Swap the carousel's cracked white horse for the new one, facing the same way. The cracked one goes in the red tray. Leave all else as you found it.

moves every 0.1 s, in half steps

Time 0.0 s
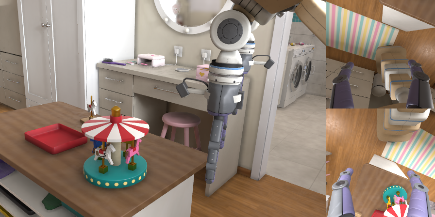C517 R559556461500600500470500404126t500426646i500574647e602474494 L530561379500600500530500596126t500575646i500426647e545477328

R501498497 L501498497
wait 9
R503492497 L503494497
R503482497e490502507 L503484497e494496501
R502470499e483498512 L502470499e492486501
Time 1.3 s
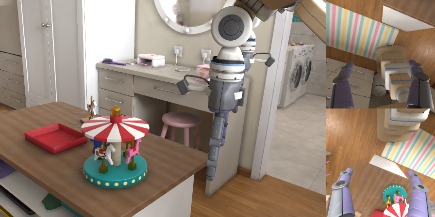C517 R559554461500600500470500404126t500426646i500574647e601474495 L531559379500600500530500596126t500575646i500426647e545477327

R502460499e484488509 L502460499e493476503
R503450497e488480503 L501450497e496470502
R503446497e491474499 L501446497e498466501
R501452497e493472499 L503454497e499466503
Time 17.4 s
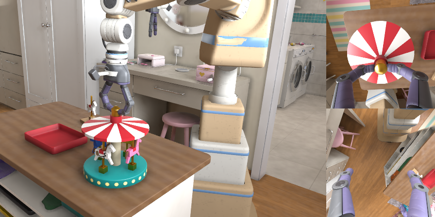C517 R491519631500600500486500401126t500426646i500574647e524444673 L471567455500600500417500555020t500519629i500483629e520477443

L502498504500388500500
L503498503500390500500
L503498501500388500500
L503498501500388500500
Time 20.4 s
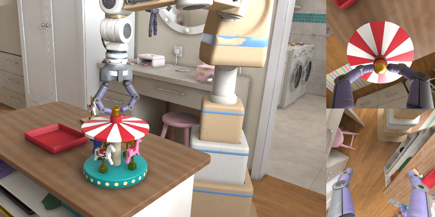C517 R490519631500600500486500401126t500426646i500574647e524444673 L471567455500600500593500537027t500522629i500479631e520481443

L503494503500608500500t500504501i500493500e495492504
L503494503500612500500
L503496501500610500500i500498500
L503496501500612500500i500501500e495490504
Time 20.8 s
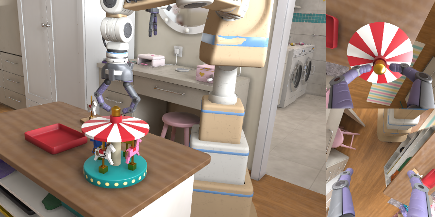C517 R491519632500600500486500401126t500426646i500574647e524444673 L472567455500600500591500458037t500527630i500473631e520479442

L501496502500612500500
L501496502500612500500
L503496501500610500500
L503496501500612500500
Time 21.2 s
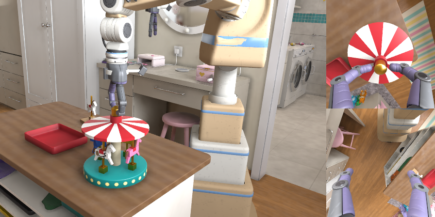C517 R491519632500600500486500401126t500426646i500574647e524444673 L472567455500600500540500408036t500527630i500474631e520478443

L503496503498614501500e495488504
L503496503498612501500
L503496501500610500500
L503498501500612500500
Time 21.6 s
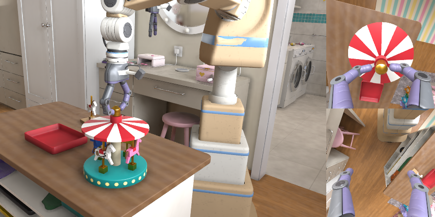C517 R491519632500600500486500401126t500426646i500574647e524444673 L472566455500600500450500414036t500527630i500474631e520476443

L503498501500612500500
L503496503500612500500
L503496503500608500500
L503496501500610500500
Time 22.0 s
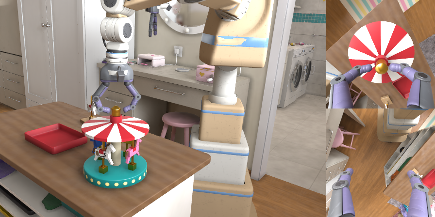C517 R490519631500600500486500401126t500426646i500574647e524444673 L472567455500600500402500478036t500527630i500474631e520476443

L503496501498612501500
L503496501498612501500
L503496503500612500500
L501496502500612500500
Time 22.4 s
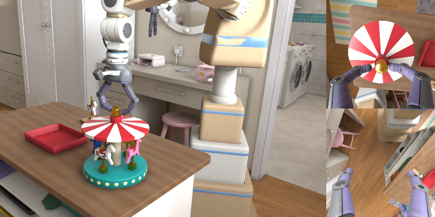C517 R491519631500600500486500401126t500426646i500574647e524444673 L472567455500600500418500557036t500527630i500474631e520475443

L501496502500612500500
L503496501500610500500
L503496501500610500500
L503496503500604500500
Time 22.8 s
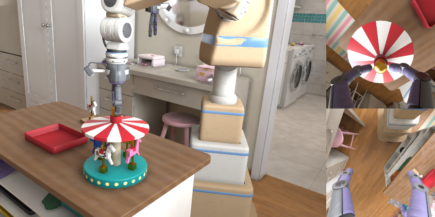C517 R490519631500600500486500401126t500426646i500574647e524444673 L472566455500600500488500599036t500527630i500474631e519474444

L503496503500564500500
hold
hold
hold
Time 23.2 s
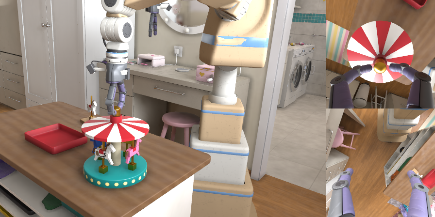C517 R490519631500600500486500401126t500426646i500574647e524444673 L472566455500600500516500599036t500527630i500474631e519474444

L503498501500500500500t500488500i500512500
hold
L503496501t500495500i500505500
Lt500500498i500505496
